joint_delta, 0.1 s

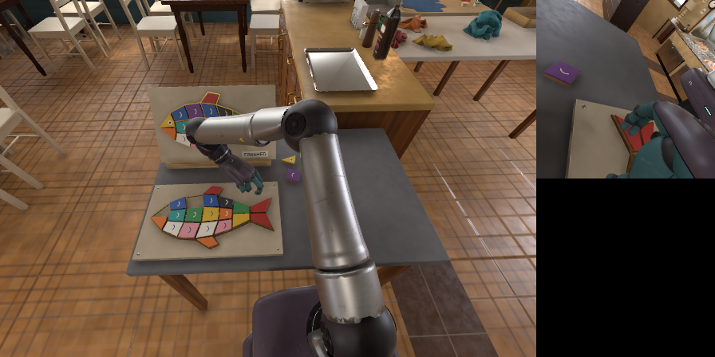R joints -11 60 41 70 136 -105 -6, 490 194 65, -4 -7 -100, -49 -87 8, 60, tips 15 9 125, 23 84 126, 6 84 125, -10 40 66, -22 39 60. Torso joints 626. Base. Head -3 52. Camera 18 151 705, 62 -3 -79, -5 -100 0

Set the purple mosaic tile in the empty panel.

R572515481449583490586501t499500500i500500500m500500500r500500500l500500500 B500500500 E499500
